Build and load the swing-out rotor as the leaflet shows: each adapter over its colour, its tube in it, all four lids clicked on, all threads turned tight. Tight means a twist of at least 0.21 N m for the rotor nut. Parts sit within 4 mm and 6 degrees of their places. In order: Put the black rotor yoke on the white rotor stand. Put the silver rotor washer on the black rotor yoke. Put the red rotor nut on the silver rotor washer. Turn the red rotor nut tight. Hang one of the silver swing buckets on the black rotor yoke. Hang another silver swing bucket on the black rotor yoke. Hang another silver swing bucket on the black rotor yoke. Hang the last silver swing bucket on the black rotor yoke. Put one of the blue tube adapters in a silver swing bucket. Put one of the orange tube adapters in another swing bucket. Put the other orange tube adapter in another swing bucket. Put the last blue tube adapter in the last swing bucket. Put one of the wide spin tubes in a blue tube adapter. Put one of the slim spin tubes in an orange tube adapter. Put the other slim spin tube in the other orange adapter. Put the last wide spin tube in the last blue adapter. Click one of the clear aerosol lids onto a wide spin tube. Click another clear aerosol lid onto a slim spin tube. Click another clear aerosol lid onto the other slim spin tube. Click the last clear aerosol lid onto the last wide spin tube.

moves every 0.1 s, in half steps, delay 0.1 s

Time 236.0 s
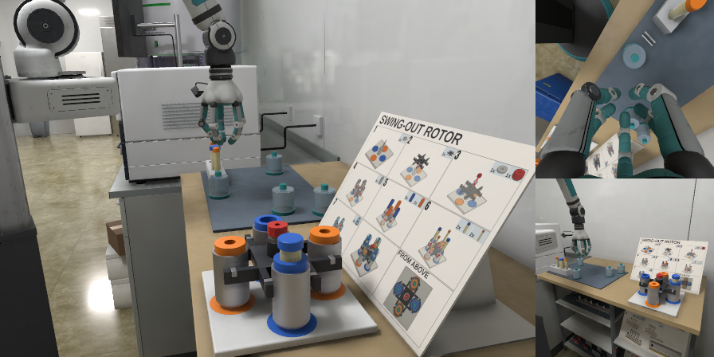C516 R470548526500600499600500495031t500477647i522493647m513519647r486519646l478493646e419400504

R474502604
R472500603
R474500604
R474500604
R474502604
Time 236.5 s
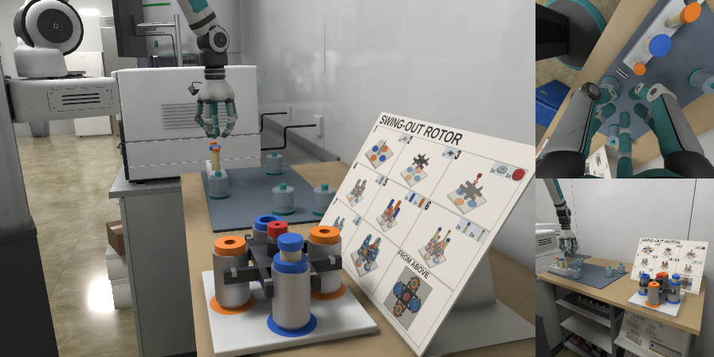C516 R463549556500600499600500495031t500477647i522493647m513519647r486519646l478493646e417403517

R474502604
R475504602
R477510592
R480516580
R484520558
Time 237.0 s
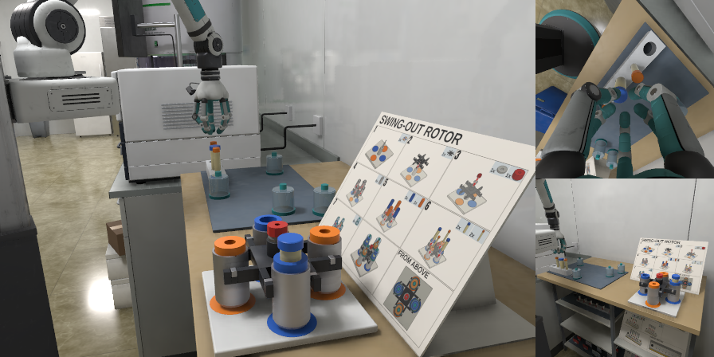C516 R456551583500600499600500495031t500477647i522493647m513519647r486519646l478493646e416409531

R490522535
R495512513
R499502502
hold
hold
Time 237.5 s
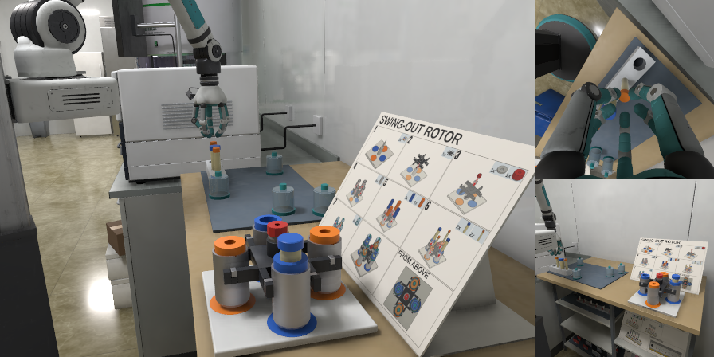C516 R454555591500600499600500495031t500477647i522493647m513519647r486519646l478493646e417413538

hold
hold
R500498494
hold
R500498494
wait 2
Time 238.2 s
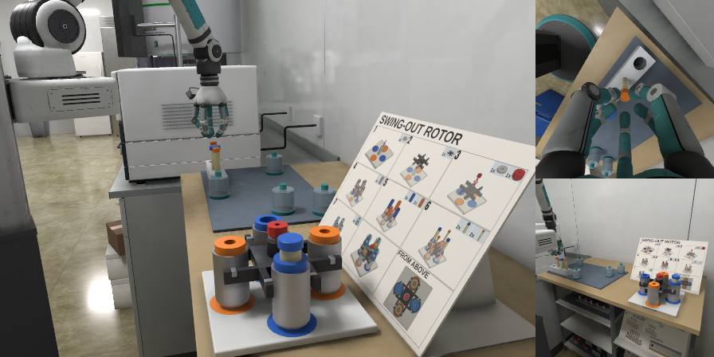C516 R454555590500600500600500495031t500477647i522493647m513519647r486519646l478493646e417413537

hold
R497514497
R496532498501500498500t500502500i498501500m499498500r501499500l501500500
R498534499t500505500i495502500m497496500r503496500l504501500
R500526500
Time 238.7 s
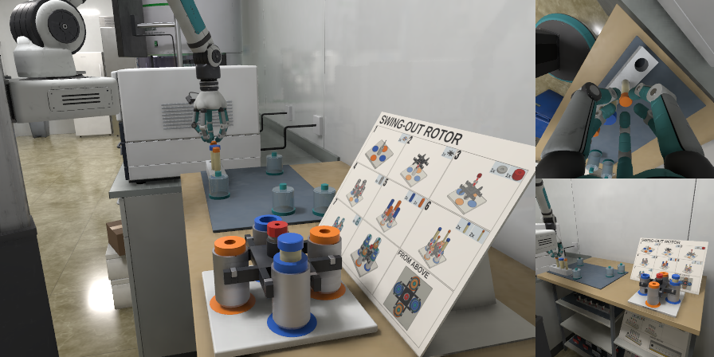C516 R454560590500600500600500495030t500478647i521493647m513518647r487519647l478493646e418415539

R499514497t500505500i495502500m497496500r503496500l505502500
Rt500505500i495502500m497496500r503496500l505502500
Rt500505500i495501500m497496500r503496500l505502500
Rt500501499i497500499m499498499r501498499l502500499
Rt500505497i491503495m495492495r505492495l508502495
